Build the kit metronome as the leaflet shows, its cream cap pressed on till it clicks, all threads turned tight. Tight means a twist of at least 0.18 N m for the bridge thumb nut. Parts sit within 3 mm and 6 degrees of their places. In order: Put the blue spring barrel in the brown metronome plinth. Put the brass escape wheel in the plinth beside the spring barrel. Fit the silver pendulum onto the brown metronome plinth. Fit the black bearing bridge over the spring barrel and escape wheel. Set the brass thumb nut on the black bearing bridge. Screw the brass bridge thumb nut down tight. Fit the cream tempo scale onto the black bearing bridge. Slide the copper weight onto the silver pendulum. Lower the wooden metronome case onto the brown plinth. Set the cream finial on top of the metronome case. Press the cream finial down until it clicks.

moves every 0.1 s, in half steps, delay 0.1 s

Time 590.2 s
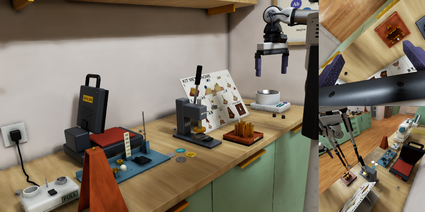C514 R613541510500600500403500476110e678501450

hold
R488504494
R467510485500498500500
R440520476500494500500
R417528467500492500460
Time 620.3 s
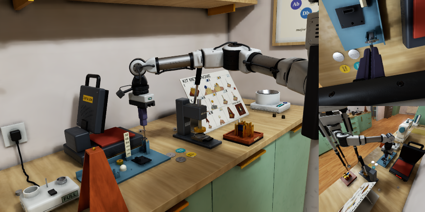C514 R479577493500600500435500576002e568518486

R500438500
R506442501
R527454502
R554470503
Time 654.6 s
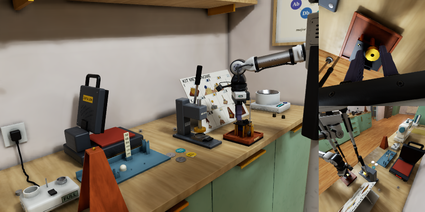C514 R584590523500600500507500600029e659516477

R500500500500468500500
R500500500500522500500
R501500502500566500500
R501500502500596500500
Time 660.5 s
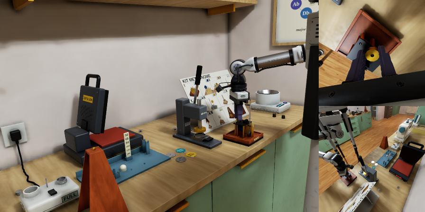C514 R584590523500600500506500600025e659517477

R501500502500616500500
R503500500500618500500
R503500500500618500500
R503500500499618498500
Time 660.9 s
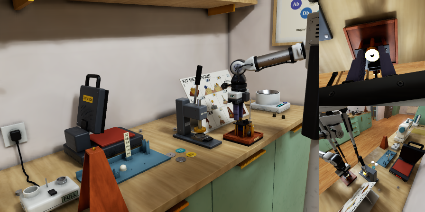C514 R584590524499600500585500553025e658511477

R504500499499614498500
R504500499499604498510
R503500497499572498505
R502500499500532500500
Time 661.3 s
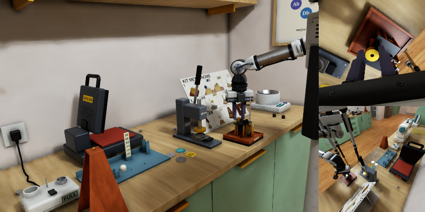C514 R585590524500600500597500478025e657507476

R499500498500480500500
R499500498500436500500
R497500500500404500500
R498500501500388500500
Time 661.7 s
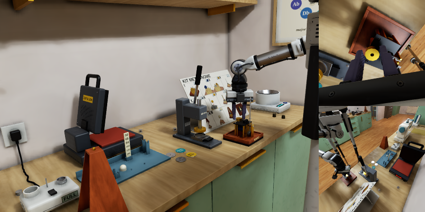C514 R585590524499600500600501501030e658509476

R497500500500384500500
R497500500500382500500
R497500497500382500500
R497500497501382502500
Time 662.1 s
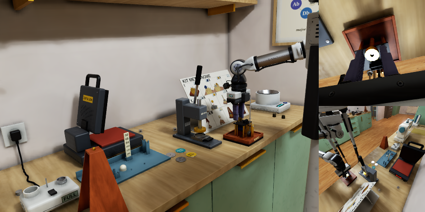C514 R584590524500600499572500569030e658513477

R499500496501386502500
R499500498500396500470
R500500500500428500500
R500502500500468500500
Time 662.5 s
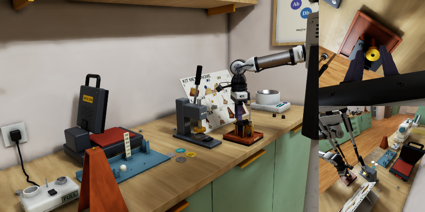C514 R584590523500600500491500600030e660517477

R500500500500522500500
R501500502500566500500
R501500502500596500500
R501500502500610500500
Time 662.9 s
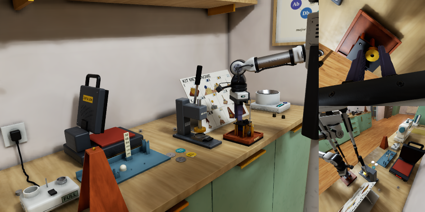C514 R584591523500600500515500599025e659516477

R501500502499616498500
R503500500499618498500
R503500500500618500500
R503500500500618500500e496486498
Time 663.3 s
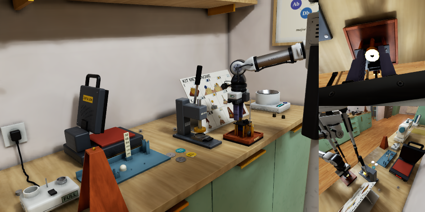C514 R584591524500600500585500553025e658511477

R504500499499614498500
R504500499499604498510
R502500499499572498505
R502500499500538500500
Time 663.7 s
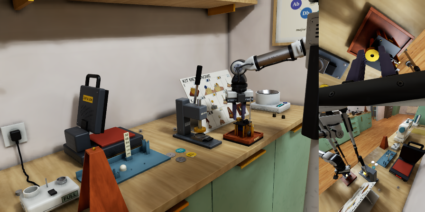C514 R585591524500600500597500478025e657508476

R502500499500514500500
hold
hold
hold
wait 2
